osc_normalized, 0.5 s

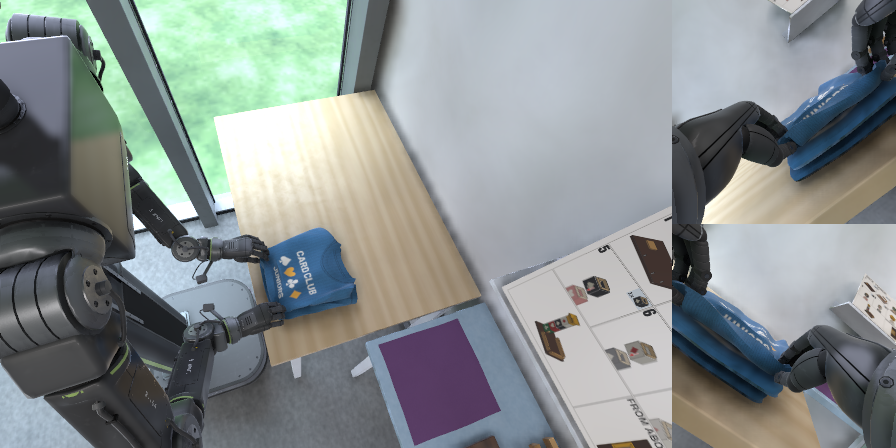R 303 -146 858, 61 13 -78, 78 5 62, 6, tips 9 33 104, 16 50 106, 3 53 106, -11 46 102, -24 48 91. L 300 6 857, 60 -16 -79, -78 10 -62, 2, tips 17 -37 102, 17 -53 106, 3 -51 105, -11 -47 102, -23 -48 92. Base. Camera 300 -397 1803, 22 42 -88, 94 -32 9

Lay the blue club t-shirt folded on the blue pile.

[-0.022, 0.002, 0.026, 0.000, 0.000, 0.000, 0.48, 0.001, -0.063, 0.004, 0.005, 0.049, 0.001, -0.001, 0.043, 0.002, 0.000, 0.049, -0.001, 0.002, 0.046, 0.000, -0.020, 0.001, 0.026, 0.000, 0.000, 0.000, 0.43, -0.012, 0.140, 0.026, 0.001, -0.080, 0.013, -0.001, -0.053, 0.009, 0.000, -0.052, 0.000, -0.004, -0.050, -0.005, 0.000, 0.000, 0.000]
